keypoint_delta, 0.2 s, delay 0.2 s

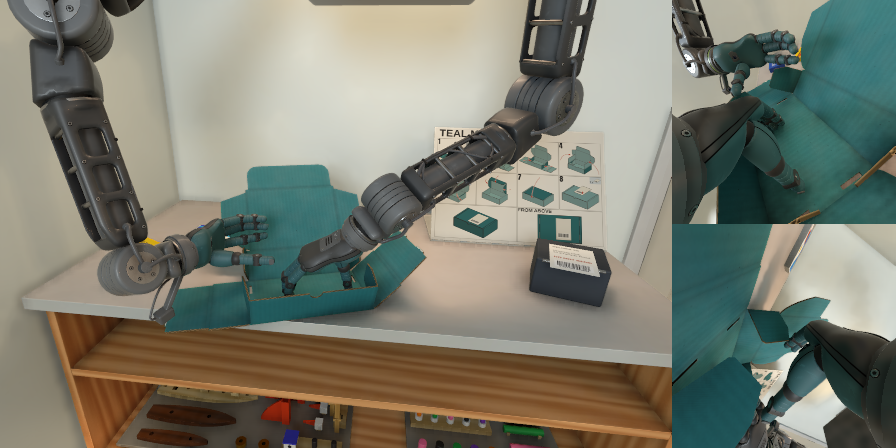R -125 289 633, 96 8 27, -27 -3 96, 96, tips 15 -13 123, 21 104 125, 4 107 125, -12 107 122. L -23 367 618, -4 97 23, 100 2 7, 93, tips 15 7 124, 21 -101 126, 4 -101 126, -12 -101 122. Base. Camera 387, 1 36 93, 100 -2 0

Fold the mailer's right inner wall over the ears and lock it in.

R499501504t500500500i500502500m500500500r500499500 L497510501515496503506505503t500500500i500500500m500500500r500501500 B500500500
